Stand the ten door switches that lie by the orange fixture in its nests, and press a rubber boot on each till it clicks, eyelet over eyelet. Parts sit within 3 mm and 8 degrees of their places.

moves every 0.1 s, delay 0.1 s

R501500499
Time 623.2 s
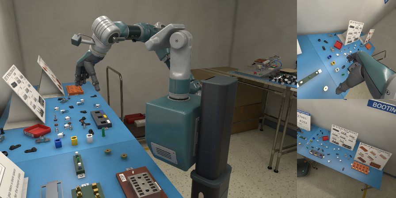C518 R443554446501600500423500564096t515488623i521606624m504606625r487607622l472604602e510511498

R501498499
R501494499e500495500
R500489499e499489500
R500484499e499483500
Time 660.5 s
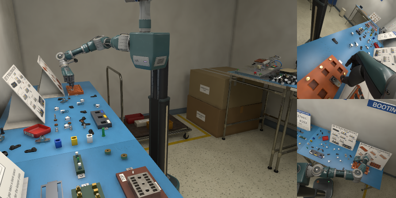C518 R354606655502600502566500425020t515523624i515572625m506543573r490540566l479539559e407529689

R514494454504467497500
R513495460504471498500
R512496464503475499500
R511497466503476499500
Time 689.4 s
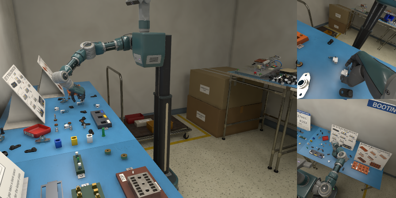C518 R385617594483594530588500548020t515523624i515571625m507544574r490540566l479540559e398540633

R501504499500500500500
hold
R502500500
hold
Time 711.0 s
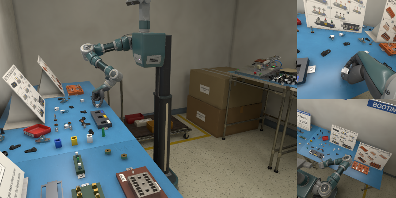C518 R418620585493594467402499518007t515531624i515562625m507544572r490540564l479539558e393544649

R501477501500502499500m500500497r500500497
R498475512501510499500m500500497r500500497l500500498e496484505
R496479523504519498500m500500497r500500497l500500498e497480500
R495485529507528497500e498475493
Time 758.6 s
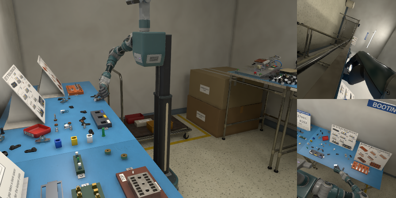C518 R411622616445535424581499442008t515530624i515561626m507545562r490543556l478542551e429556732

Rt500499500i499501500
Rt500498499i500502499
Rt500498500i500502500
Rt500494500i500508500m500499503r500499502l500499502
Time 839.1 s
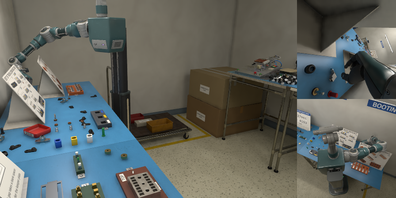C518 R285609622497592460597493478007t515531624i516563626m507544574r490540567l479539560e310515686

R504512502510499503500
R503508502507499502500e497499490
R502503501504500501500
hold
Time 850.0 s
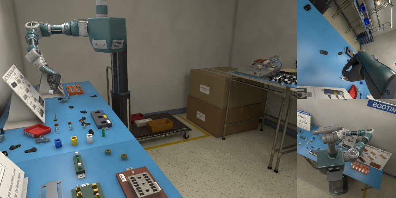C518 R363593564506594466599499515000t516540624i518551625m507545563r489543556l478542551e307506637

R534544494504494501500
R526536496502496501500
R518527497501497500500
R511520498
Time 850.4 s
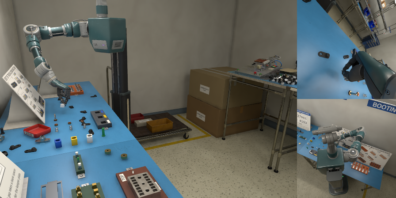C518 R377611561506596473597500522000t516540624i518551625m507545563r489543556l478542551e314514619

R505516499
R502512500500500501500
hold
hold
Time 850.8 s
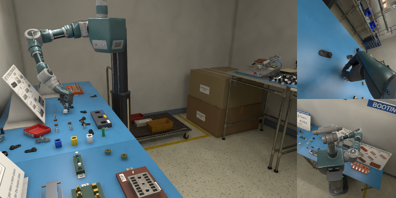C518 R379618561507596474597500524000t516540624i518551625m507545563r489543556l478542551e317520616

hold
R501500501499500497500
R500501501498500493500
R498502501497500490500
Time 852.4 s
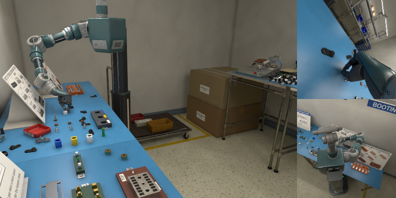C518 R379620561522592468596486524000t516540624i518551625m507545563r489543556l478542551e315530625

Rt502506498i500493498
Rt501500500i500499500
Rt500499500i500501500
Rt500499500i500502500
Rt501499500i500503500
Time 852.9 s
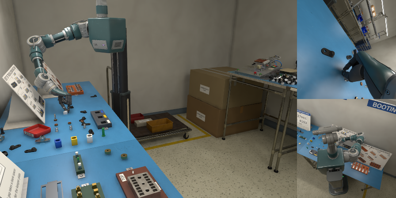C518 R379620561522592468596486524000t516538624i517551626m507545563r489543556l478542551e315530625

Rt501498499i500505500
Rt500492499i498517500m500499504r500498504l501498502
Rt500484499i498525498m500498507r500499503l500499503
Rt499486500i498520498m500498507r500498507l501498506
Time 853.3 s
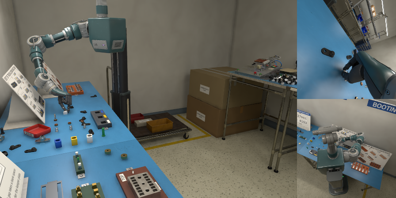C518 R379620561522592468596486524001t516534624i517555627m507544564r490542557l478541551e315530625

Rt499494501i499507500m500500505r500500504l500500504
Rt499498501m499501504r500500504l500500502
Rr500500502l500500502
R502494500499500504500m500500502r500500502
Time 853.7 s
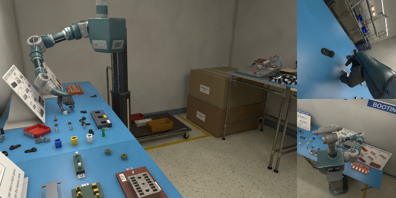C518 R379620561522592468596486524020t515522624i515573626m506543572r490541563l478540556e315530625

R503483500497500511500r500500502
R501475500499494514500m500500501l501500501
R495476499505484510500t501501500r500499501
R489479497510475507500
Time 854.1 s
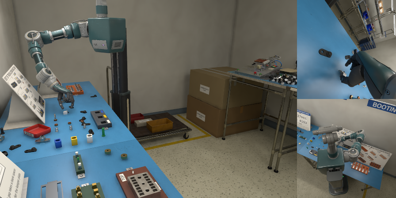C518 R378615561511594466596498527021t515522624i515572626m506543574r490541565l478540558e314520621

R485478496513469507500t500501500l500499501
R484477496514465509500
R484477496514463511500
R486480496512466512500
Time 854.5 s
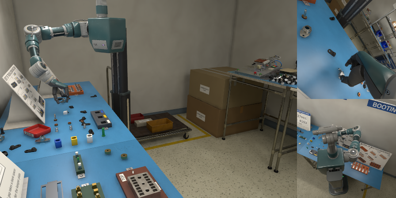C518 R372606560510599487577501564020t515523624i515572626m506543574r490540566l478539559e321512608

R488484497509470512500e525492472
R492490499506479509500e516499484
R497495500503490504500l501500500
R500498501501497501500
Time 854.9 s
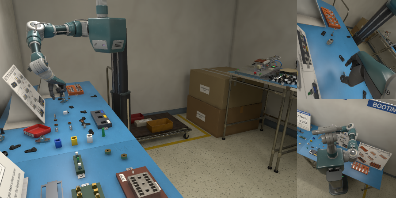C518 R366599559497600501544500590020t515523624i515572626m506543574r490540566l478539560e330508596

hold
hold
R502500500
hold
R502502500
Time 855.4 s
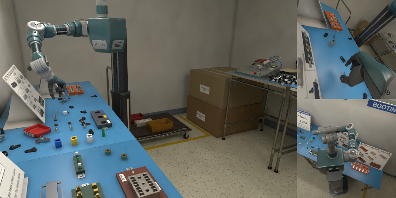C518 R366599559496600502541500591020t515523624i515572626m506543574r490540566l479539559e331508595

hold
hold
hold
B498503499
B493510497
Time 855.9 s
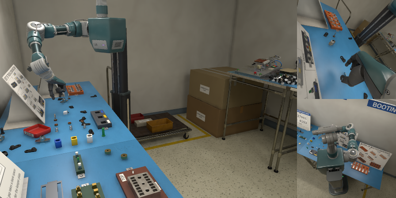C518 R366599559496600502541500591020t515523624i515572626m506543574r490540566l479539559e331509595

B485522494
B477533491
B470543488
B465549487
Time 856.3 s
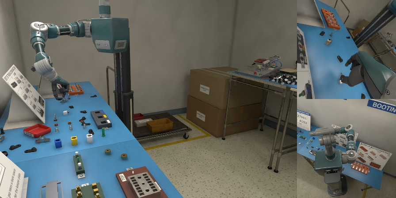C518 R373599560497600502543499590020t515523624i515572626m506543574r490540566l479539559e340508596

B463553486
B464552486
B466550486
B469545487
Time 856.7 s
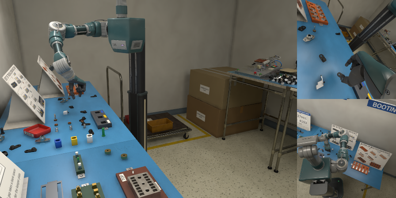C518 R397599562496600502546500589020t515523624i515572626m506543574r490540566l479539559e364508600

B474538489
B481527492
B488516495
hold
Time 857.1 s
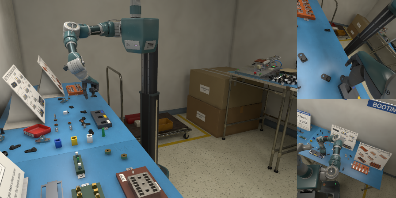C518 R415599562496600503549500587020t515523624i515572626m506543574r490540566l479539559e383509602

hold
hold
hold
hold
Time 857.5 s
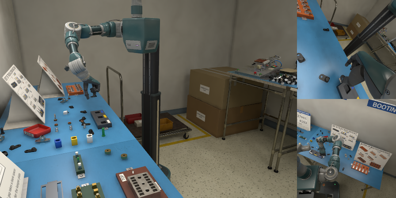C518 R415600563497600503549499587020t515523624i515572626m506543574r490540566l479539559e384509602

hold
hold
hold
hold
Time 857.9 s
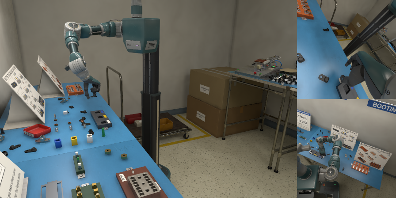C518 R416599563496600502549500587020t515523624i515572626m506543574r490540566l479539559e384508602

R488500497502491504500e504507497
R475501494503481508500e510509489
R465505492504473512500e515505485
R459509491504469515500e515508486
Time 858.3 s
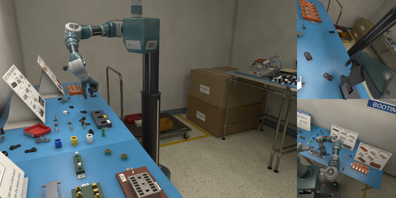C518 R410599562491600504538500593020t515523624i515572626m506543574r490540566l479539559e386510600

R456513491502468516500e511511490
R456517492501468515500e506515496
R460518492499470514500e500519503
R466518493498474513500e497520507
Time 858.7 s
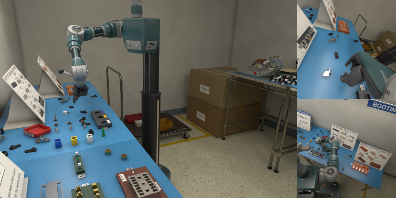C518 R391605557471596498494500600020t515523624i515572626m506543574r490540566l479539559e390514597

R475516495497480510500e496518508
R483513497498486507500e496516509
R492510498499493504500e499515506
R498509499e501513504
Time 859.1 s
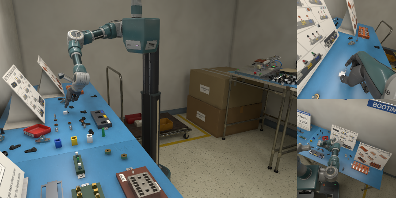C518 R379611555460591485465500594020t515523624i515572626m506543574r490540566l479539559e388521600

R501505500
R501503500
hold
hold
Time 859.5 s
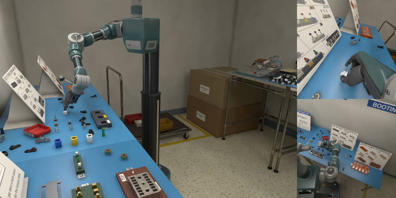C518 R378614554459590484463500593020t515523624i515572626m506543574r490540566l479539559e389525601

R502499501
hold
R502501500
R502509499
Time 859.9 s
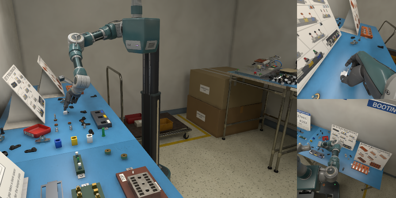C518 R378614554459590484463500593020t515523624i515572626m506543574r490540566l479539559e389525601

R502516499499501500500
R502515500
R502510500
R502505500
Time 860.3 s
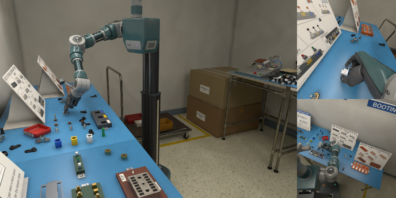C518 R378619554459590484464500593020t515523624i515572626m506543574r490540566l479539559e391528600

hold
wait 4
R500498501
hold
hold
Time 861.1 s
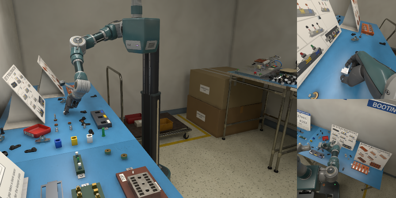C518 R379620554459590484464501593020t515523624i515572626m506543574r490540566l479539559e391529600

hold
Rt500503500i500496500
Rt500505500i500494500
Rt500505500i500494500
Rt500505500i500493500
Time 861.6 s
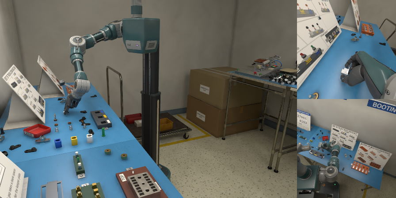C518 R378620554459590484464501593016t515525624i515569626m506543574r490540566l479539559e391529600

Rt500504500i500493500
Rt500504500i500493500
Rt500502500i500496499
Rt500507498i501491497m500500499r500500499l500500499
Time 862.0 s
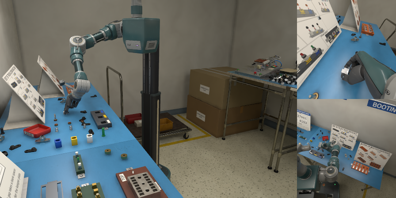C518 R378620554459590484464500593009t515529625i515562627m506543574r490540566l479539559e391529600

Rt501513496i502487495m500500497r500500497l500500497
Rt501515495i502486495l501500497
R502498500t502517495i503485495m500500497r500500497l501501497
R502488500m500500497r500500497l501501497
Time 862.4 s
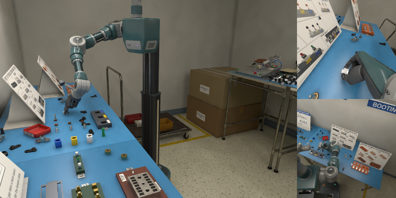C518 R378620554459590484464501593007t515530624i515561626m506544572r490540563l479539557e391529600

R502478501501502500500t501515496m500500497
R503478509502510495500m500500497r500500497l500500498
R505484519503519490500
R505488527502527486500t502516496m500500497r500501497l500500498
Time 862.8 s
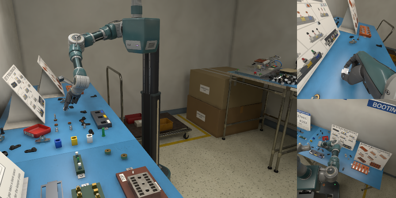C518 R379614555461591487469500595007t515530624i517561626m506544568r490540560l479540554e388525601

R507489530501532484500
R509490530500535483500m500500497r500501498l500501498
R511492529498535483500
R512494528495535483500
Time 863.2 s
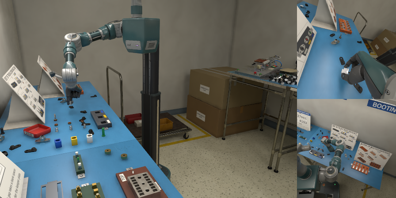C518 R382609568479598502513500599007t514530625i517561626m506544565r490541557l478540552e380525611

R513495527493535484500t503515496m500501498r500501499l500501500
R515497526491534485500
R517499524489534486500
R518500523487535487500t502515495i501485495r499501499
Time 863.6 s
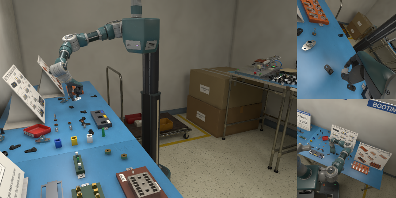C518 R387607578503600497559501581007t515530625i517561626m506545563r490542556l478541551e371527631

R518501522486535489500
R520502521485534491500
R521504520483534492500
R522505518482534494500
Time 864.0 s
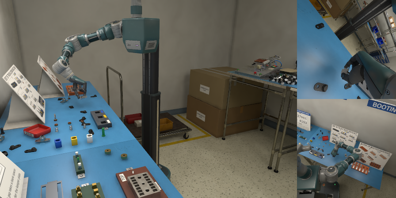C518 R395607587511596474590501543007t515531624i515561626m506545562r489543556l478542551e367529660

R523506517481534497500
R525507514480534500500
R524508512481532501500
R517505508487522501500
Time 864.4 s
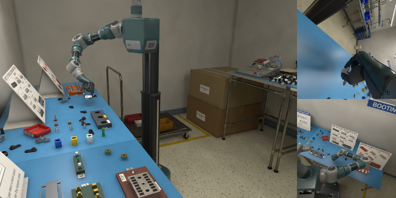C518 R403610593496585448600501495007t515531624i515561626m506545562r489543556l478542551e372528687

R509503504493512502500
R506502501496506502500
R506501501497505501500
R506500501497504501500
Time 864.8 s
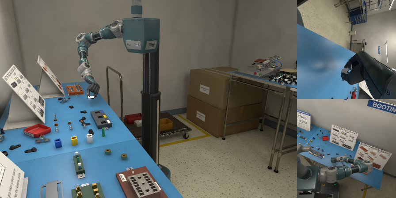C518 R407611595482577439596501472007t516531624i515561626m506545562r489543556l478542551e375527694

R506501501498504501500e499497499
R506502501498505501500e497495497
R506500500497505501500e497495496
R509499499497504500500e500500501
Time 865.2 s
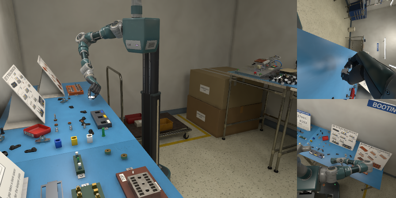C518 R408612595477575438594501466007t516531624i515561626m506545562r489543556l478542551e374525694

R511499499497503500500e509512510
R509501501497504501500e516519519
R506502502498505502500e518519520
R506501501498505502500e517517517
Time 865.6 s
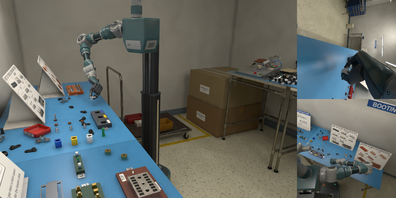C518 R410612595473572436592499461007t516531624i515561626m506545562r489543556l478542551e377529697

R505500500497505502500
R506501500496506502500
R507502501496507503500
R508502501496508503500
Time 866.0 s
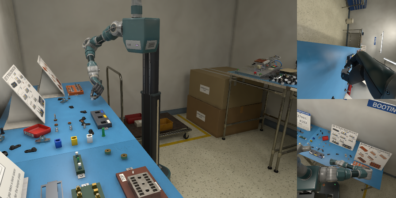C518 R411612596466569436588500453007t516531624i515561626m506545562r489543556l478542551e385537705

R507502501496508503500
R507503501496509503500
R507503501496509503500
R507503501495508504500
